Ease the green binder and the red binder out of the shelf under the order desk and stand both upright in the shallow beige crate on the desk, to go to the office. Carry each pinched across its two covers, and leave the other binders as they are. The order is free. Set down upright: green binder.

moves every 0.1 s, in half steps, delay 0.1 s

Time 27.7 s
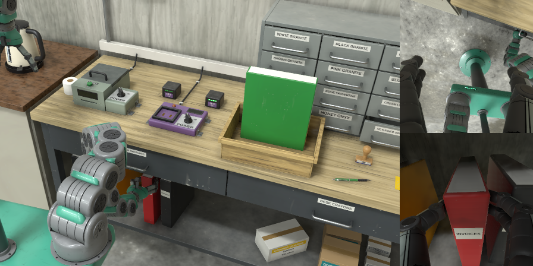C536 R451846633532518593594500467050t500468645i512535646m488535646e411774578 L338694616499600500599501487126t500575645i512426647m488426647e320617556

R487500464
R490502469
R493502478t500525492i500480496m500479495
R497500489t500509498i500493499m500493499
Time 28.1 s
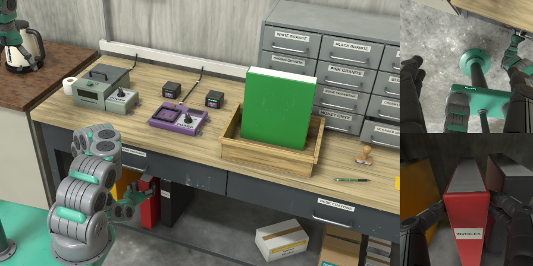C536 R448846626532518593595500468050t500468645i512535646m488535646e404776574 L338694616499600500599501487126t500575645i512426647m488426647e320617556

Rt500499500i500501500m500501500
Rt500499500i500501500m500501500
Rt500498500i500502500m500502500
R500500500t500498500i500502500m500502500
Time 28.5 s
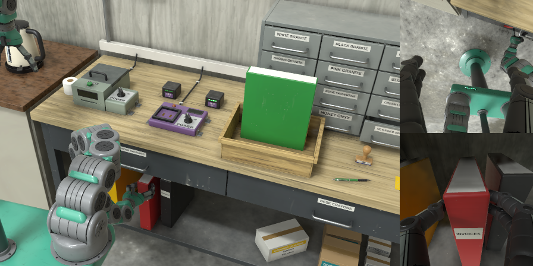C536 R448846624532517593595500467054t500466645i512537647m488536646e402777574 L338694616499600500599501487126t500575645i512426647m488426647e320617556

Rt500493500i500505500m500505500
Rt500492500i500506500m500506500
Rt500494500i500503500m500503500
hold
R500500503
